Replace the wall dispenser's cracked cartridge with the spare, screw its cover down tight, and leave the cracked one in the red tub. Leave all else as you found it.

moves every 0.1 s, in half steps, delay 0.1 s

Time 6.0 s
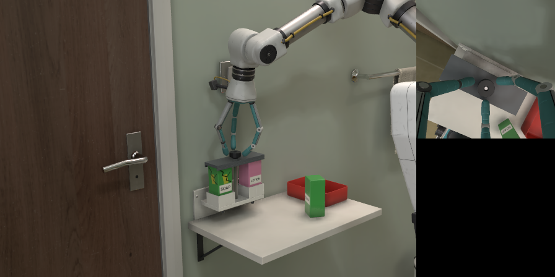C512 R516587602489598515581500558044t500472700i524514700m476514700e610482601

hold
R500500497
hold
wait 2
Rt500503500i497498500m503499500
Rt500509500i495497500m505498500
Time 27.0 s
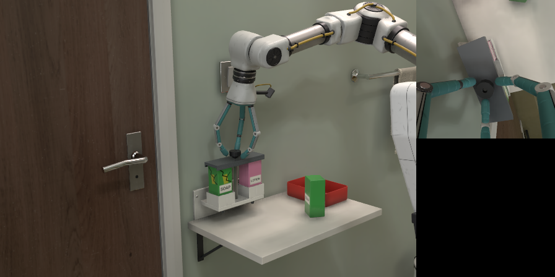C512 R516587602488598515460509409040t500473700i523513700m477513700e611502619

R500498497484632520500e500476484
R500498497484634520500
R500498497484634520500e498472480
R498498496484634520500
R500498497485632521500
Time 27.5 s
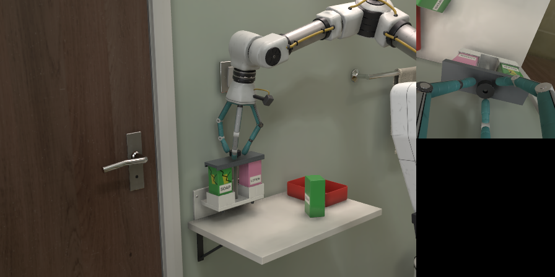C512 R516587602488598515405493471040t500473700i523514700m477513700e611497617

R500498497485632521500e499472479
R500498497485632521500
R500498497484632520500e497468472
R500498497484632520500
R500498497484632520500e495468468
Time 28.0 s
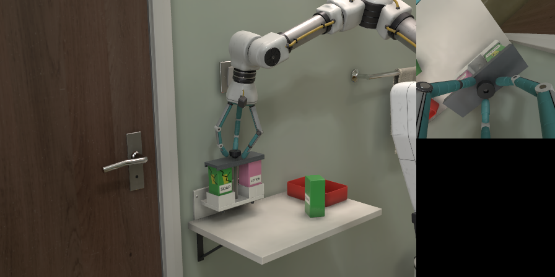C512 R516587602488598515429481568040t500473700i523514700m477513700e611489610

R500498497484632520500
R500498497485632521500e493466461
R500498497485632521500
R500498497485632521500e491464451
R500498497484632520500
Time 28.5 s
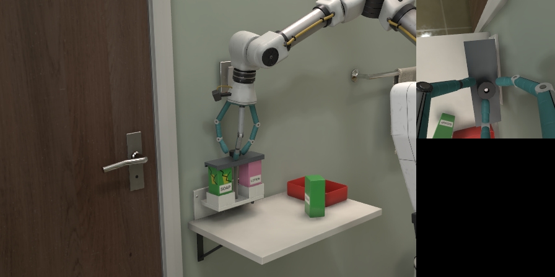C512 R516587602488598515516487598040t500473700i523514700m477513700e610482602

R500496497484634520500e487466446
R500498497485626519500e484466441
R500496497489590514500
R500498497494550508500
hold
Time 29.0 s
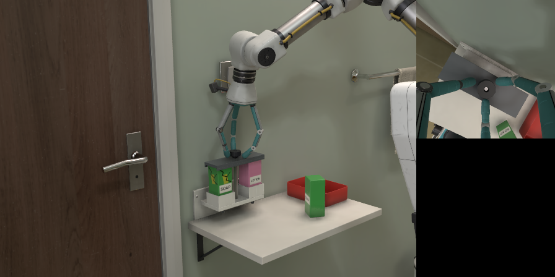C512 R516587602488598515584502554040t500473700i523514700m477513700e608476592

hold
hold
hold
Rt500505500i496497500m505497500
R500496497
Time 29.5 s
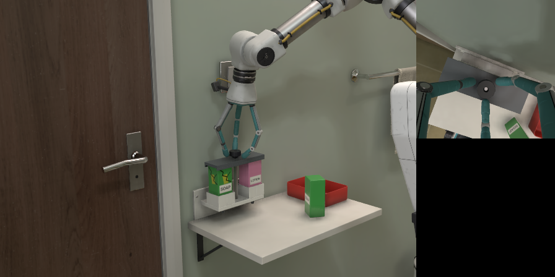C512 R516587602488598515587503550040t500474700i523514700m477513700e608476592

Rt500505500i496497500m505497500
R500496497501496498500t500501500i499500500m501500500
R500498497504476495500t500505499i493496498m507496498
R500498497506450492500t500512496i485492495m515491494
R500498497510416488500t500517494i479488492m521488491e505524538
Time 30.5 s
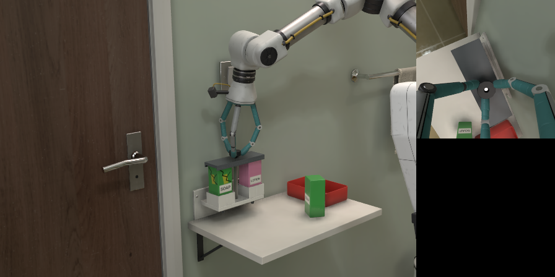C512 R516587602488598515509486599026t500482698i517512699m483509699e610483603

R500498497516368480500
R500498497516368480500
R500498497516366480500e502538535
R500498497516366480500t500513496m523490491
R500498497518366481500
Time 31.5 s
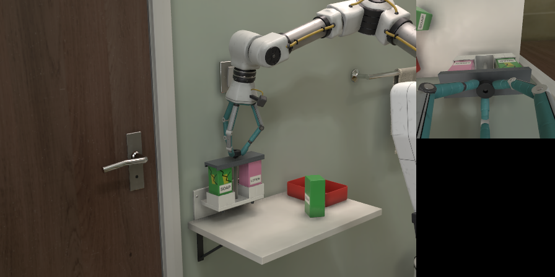C512 R516587602488598515404493472025t500481698i515510698m482509700e612497617

R500500497516366480500e496526515
R500500497516366480500
R501500496518366481500i486487495
R501500496518368481500e499526514
R501500496518368481500
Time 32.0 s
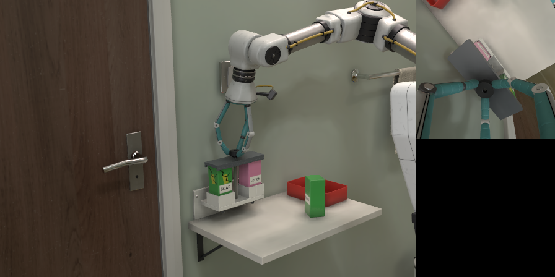C512 R516587602488598514458508409025t500480699i516509697m483509700e612502620

R500498497518368481500i487488496m523492491e498518509
R500498497518368481500
R501498498518366481500
R501500498518366481500i484491496m521492492e498524512
R501498498518374481500
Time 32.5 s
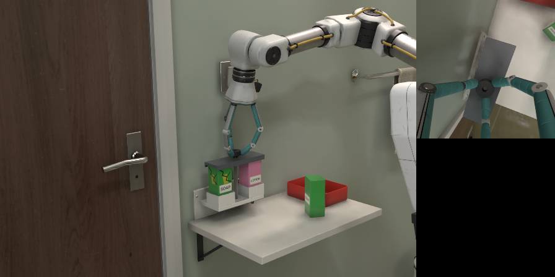C512 R516587602488598514558518421026t500479699i518507698m485509698e611508622

R501500498513410487500t500517494m519491493
R501500498508450493500
Ri481491494m517490493
hold
hold
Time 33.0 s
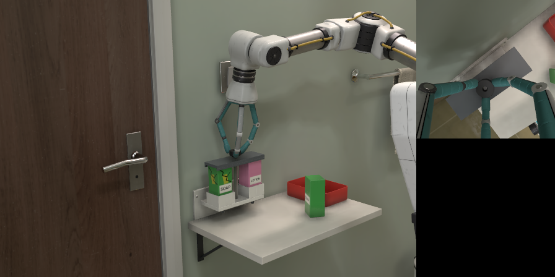C512 R516587602489598515586517451026t500479699i518508698m485509698e611509623

R498498499
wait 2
Rt500509498i491495498m509495498
R500498497502504501500t500499500i500499500m500499500
R500498497499526504500i501500500m499500500e501496498
R498498499495552509500t500498500i501501500m499501500
R498498499490586515500t500498500i501501500m499501500e504486495
R500498497486610517500t500498500i502502500m498500500
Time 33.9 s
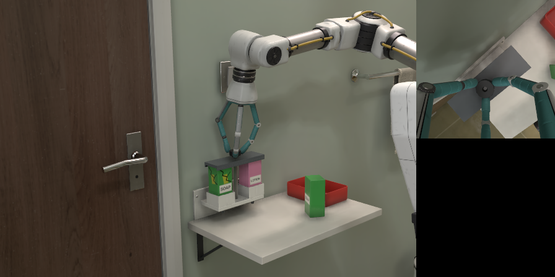C512 R516587602488598515575519437031t500477700i520508698m483511698e611508623

R500498497484626520500t500497500i503502500m497500500e502480491
R501500496484632520500i501501500
R500498497484636520500i501501500m498501500e500476487
R498498496484636520500i500502501m498501501
R498498496484636520500i501502501m498501501
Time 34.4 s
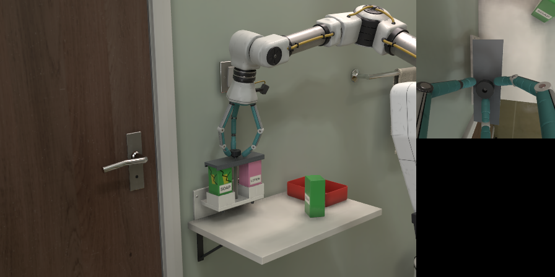C512 R517587602488598515494514401037t500474700i522511699m480512698e612503620

R498498496485636521500i501502501m498501501e499478486
R500498497484636520500
R500498497484636520500m499501500e501472483
R500498497484636520500
R500498497485636521500t500499500
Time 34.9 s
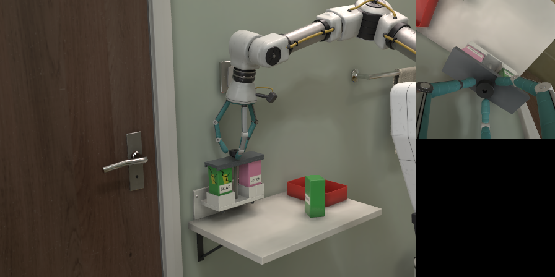C512 R516587602488598515419499441040t500474700i523513700m478513699e611499618

R500498497485636521500e500474482
R500498497485636521500e501472480
R500498497482636522500e499468476
R500498497482636522500
R500498497482636522500e498466470
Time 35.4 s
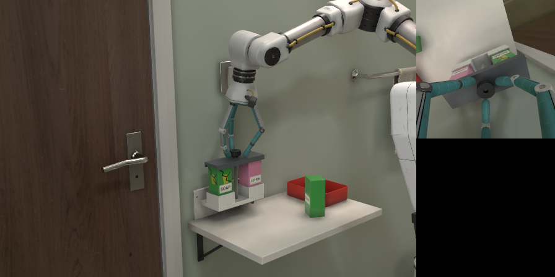C512 R516587602488598515407484533041t500473700i523513700m477514699e611493613

R500498497484636520500
R500498497485636521500
R500498497485636521500e495466462
R500498497485634521500
R500496497484634520500e491464454
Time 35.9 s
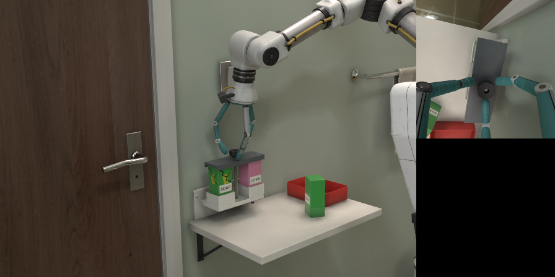C512 R516587602488598515479483596041t500473700i523513700m477514699e611486607

R500498497484636520500
R500498497484630520500
R500498497489594514500
Re495488478
hold
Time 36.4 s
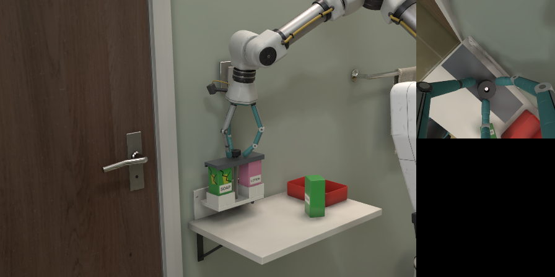C512 R516587602488598515565496576041t500473700i523513700m477514699e609479598

hold
hold
hold
Rt500506500i495498500m504498500
hold
Rt500506500i495498500m504498501
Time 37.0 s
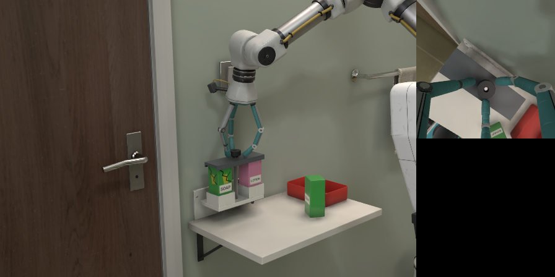C512 R516587602488598515571498571035t500476700i521512700m479513699e609478596

R500498497502496501500t500504500i496498500m503498501
R500498497503476497500t500503499i497498499m502498499
R501498496506448492500t500506498i492494497m507496497
R500500497511414486500t500510496i487491495m512493495
R501498496514390483500t500512496i485490494m514493495e505534545
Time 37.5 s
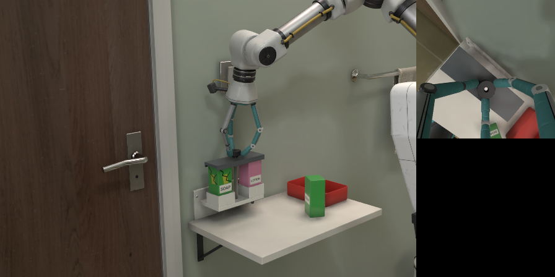C512 R516587602488598515562496578029t500480699i518512700m482510699e609479598

R501498496516374480500t500511497
R500498497516368480500i486489494e505538545
R500498497516364480500
R500498497516364480500m514493495e503540541
R500498497518364478500
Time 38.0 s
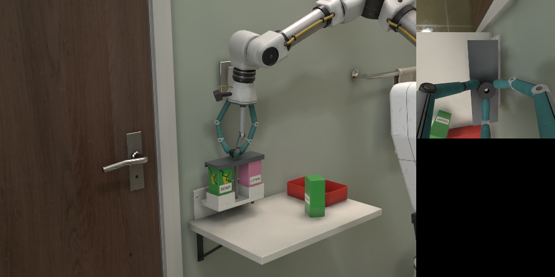C512 R516587602488598515471482594027t500482698i517512699m482510699e611488609

R500498497518364478500e500536531
R500498497518364478500t500509498i488488496m515494495
R500498497516364480500e502536530
R500498497516364480500
R500498497518364478500e498532522
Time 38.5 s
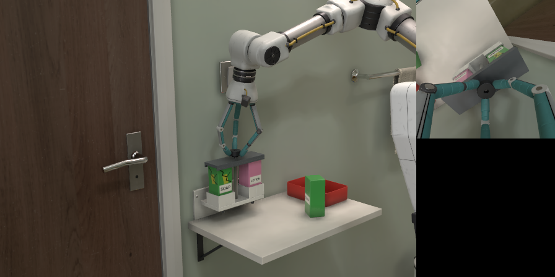C512 R516587602488598515408484535027t500481699i516511699m481510700e612493614

R500500497519364480500t500510497i490489496m516495494
R498500496519364480500t500511497i489488496m518495494e496526515
R500500497519364480500t500510497i491490497m517495495
R498498496518364478500t500511497i490489497m518495494
R498500496518364478500t500513496i487489496m519494493e497530516
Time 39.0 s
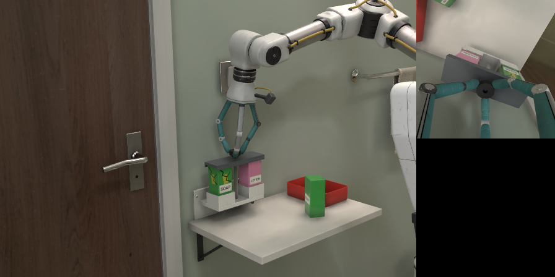C512 R516587602488598515424501435026t500480699i516510698m482510700e612501619

R500500497518364478500t500515495i485488495m521493492
R500500497518364481500t500517494i484489495m521492492e498522512
R500500497518364481500
R500498497518364481500e498518509
R500500497519364480500
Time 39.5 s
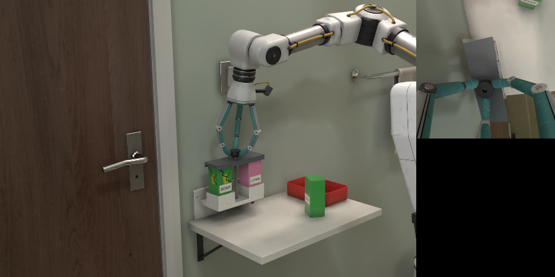C512 R516587602488598514512516402026t500480699i516508698m483509699e611506622

R500498497519364480500
R500498497518370481500m518493494e498520509
R500500497511406486500i480490493m516490494
R500498497
R500494497i478491493m515488494
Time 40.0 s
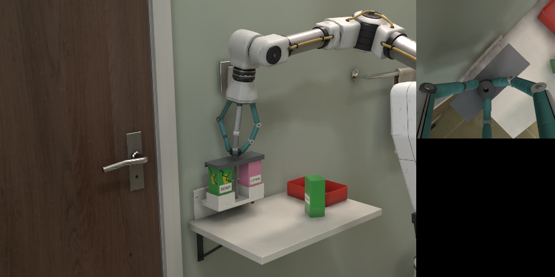C512 R516586602488598515583518447026t500481699i519508699m486511698e611509623

R500490497
Rt500513496i481493494m512490496
Rt500511497i485494496m509492497
Rt500512496i483492494m512491495
Rt500513496i482489494m516490494
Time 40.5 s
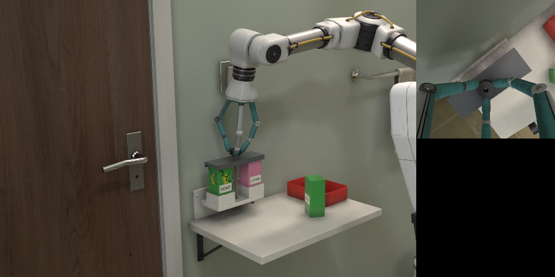C512 R516586602488598514585517451026t500482699i517510699m483511699e611509623

Rt500510497i487491495m512492495
hold
R500486497i486492495m512492496
R500464497
R511434493500510500500
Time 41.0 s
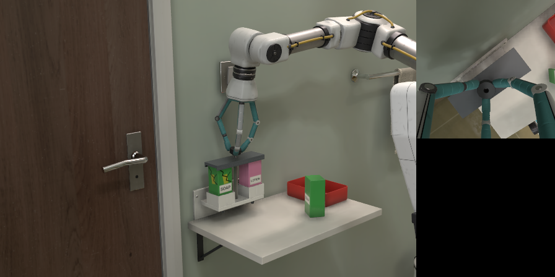C512 R516584602488598515585518451026t500482699i517510699m483511699e611508623

R526408487496526502500e523450488
R552398483492548504500
R579404482488574506500
R601434489485594509500e586446511
R610472504484606507500e597460520
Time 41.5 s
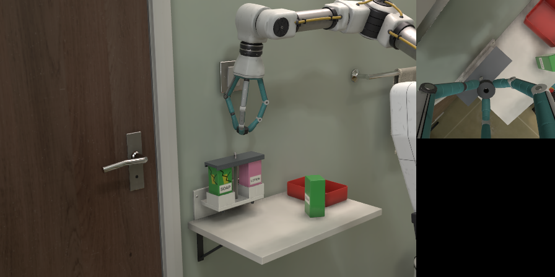C512 R526567600490599513567517427026t500482699i517510699m483511699e622496622

R603516522484612507500i485491495m513491495e594478524
R588558538482616506500t500512496i483490494m516490494e580500529
R566590549483616505500t500514496i481489493m518489494e560518531
R545610552485616503500t500515495i480488492m519489493e540530530
R529620550486616501500e518534525
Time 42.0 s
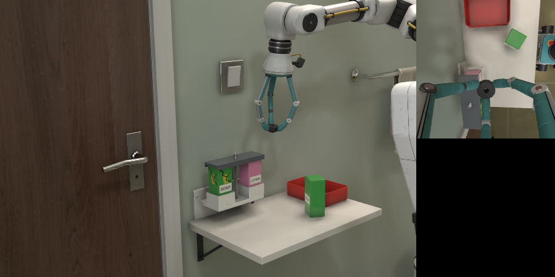C512 R544572605492599509501509400026t500482698i517510699m483511699e636494626

R519626544487618500500e502538523
R510630539489618501500e491542521
R506632533490618500500e481544518
R503634528491612498500e472548516
R501634521491604498500e467552515
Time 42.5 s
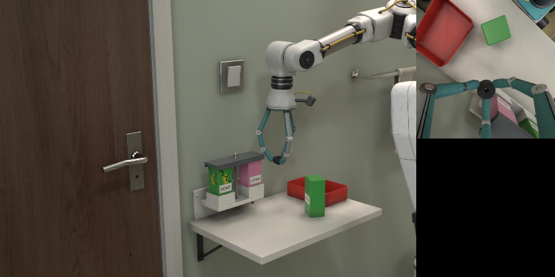C512 R548599614497600504426501433026t500482698i517510699m483511699e637502631

R499630514494586498500
R501620508498562499500
R500600503500536500500t500511497i482490494m515490495
R500576500500518500500t500509498i485492495m512492496
R498548499e488528506
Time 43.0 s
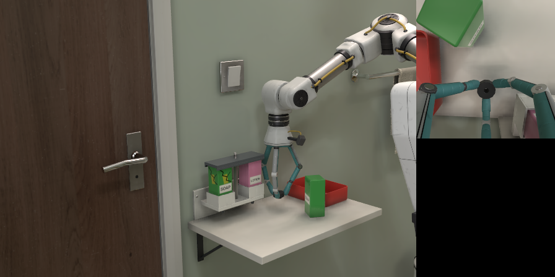C512 R548627618500600500401500485026t500482698i517510699m483511699e629514634

Ri486492495e493514502
R500508497
hold
Rt500512496i484491494m515492495
Rt500513496i482490494m517491494
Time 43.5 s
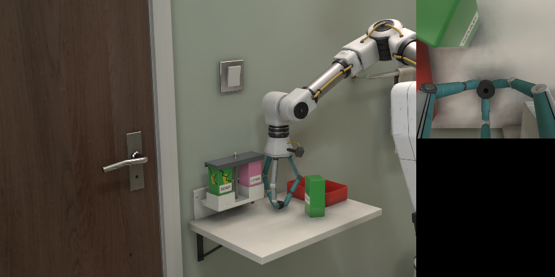C512 R548631618500600500401500487026t500481699i516510699m483510699e628515634

Rt500511496i486492495m513492495
Rt500503499i495497499m505497499
Rt500499500i501500500m499500500
Rt500499500i501501500m499501500
Rt500498500i502501500m498501500
Rt500498500i502501500m498501500
R500494497t500494500i505503500m495503500
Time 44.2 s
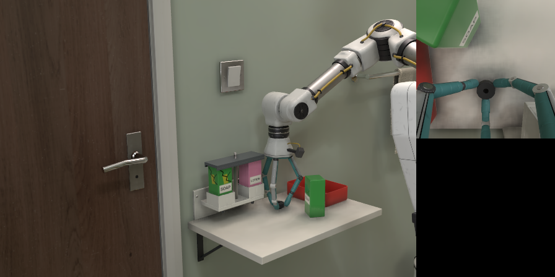C512 R548632618500600500401500487032t500478699i519512699m480511699e628516634

R500474497t500489500i509505500m491505500
R499448494500502500500t500484500i513507500m487508500
R499414489502512501500t500483500i515508500m485509500e519454490
R500388482502524501500t500483500i516509500m484509500e519434480
R495372468502540501500t500487500i513507500m488507500
